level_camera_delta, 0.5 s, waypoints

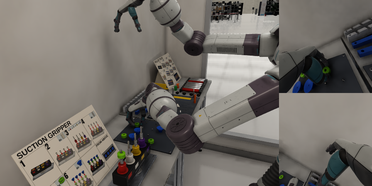R -70 88 1226, 0 100 0, -91 0 42, 119, tips 21 -14 152, 30 130 154, 6 130 155. L -41 647 1155, 0 100 0, 99 -1 -17, 24, tips 21 -35 154, 34 -81 155, 9 -78 155. Base. Camera 670, -1 36 93, 100 4 0

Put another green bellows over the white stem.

R500500500 L499468493500501500483t501489497i500505499m500502498 B500500500
